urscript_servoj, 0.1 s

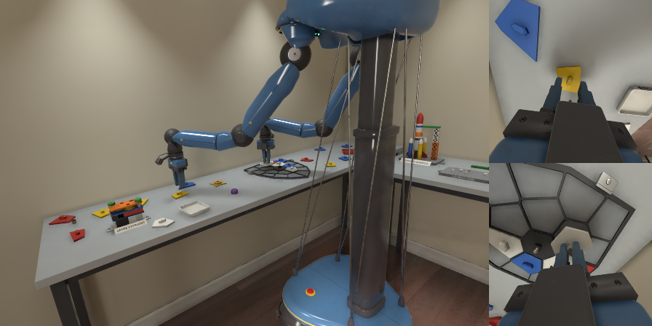R joints -33 22 81 0 -104 -94, 491 50 55, 0 -1 -100, 80 60 0, 12. L joints 43 32 66 0 -98 -128, 481 582 58, 0 -1 -100, -100 -7 0, 34. Torso joints 699. Base. Camera -644 957 445, 80 -53 -26, -57 -82 -8
servoj([-0.5744, 0.3881, 1.4151, -0.0041, -1.8064, -1.6410]) # right
rq_move(224) # right
servoj([0.7418, 0.5600, 1.1464, 0.0058, -1.7083, -2.2391]) # left
rq_move(164) # left
set_torso([0.699])
set_base([0.000, 0.000, 0.0000])

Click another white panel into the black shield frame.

servoj([-0.5820, 0.3868, 1.3757, 0.0024, -1.7638, -1.6597]) # right
rq_move(255) # right
servoj([0.7531, 0.5819, 1.0679, -0.0012, -1.6501, -2.3050]) # left
